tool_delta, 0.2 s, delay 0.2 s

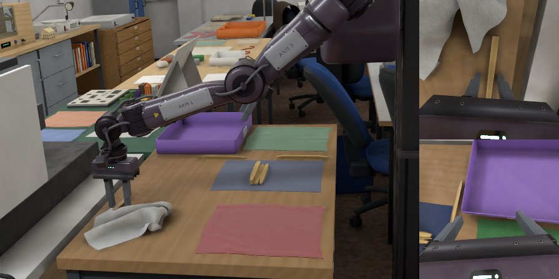R 79 505 1945, -54 84 -1, 2 3 100, 110. L -275 603 1479, 0 100 1, -96 0 28, 34. Base. Camera 618, -2 29 96, 100 7 0

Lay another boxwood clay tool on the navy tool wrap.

R454483502483500506500 L500500500 B500500500
